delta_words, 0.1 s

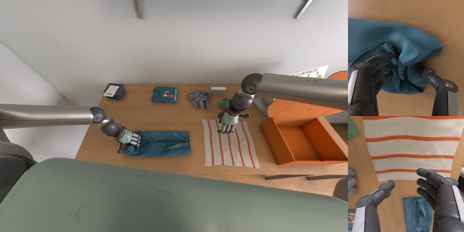R 280 601 314, 0 100 -1, 1 -1 -100, 44, tips 0 -32 145, 23 30 147, 0 30 147, -23 30 147. L -266 718 253, 17 99 0, -99 17 0, 51, tips 0 35 145, 23 -34 147, 0 -34 147, -23 -34 147. Base. Head 7 57. Camera 1564, 0 84 54, 100 0 0

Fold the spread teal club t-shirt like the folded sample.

R right 0 close 1t500500500i500500500m500500500r500500500 L right 1 down 2 tipaway 0 close 4t500497500i500502500m500502500r500501500 E500500
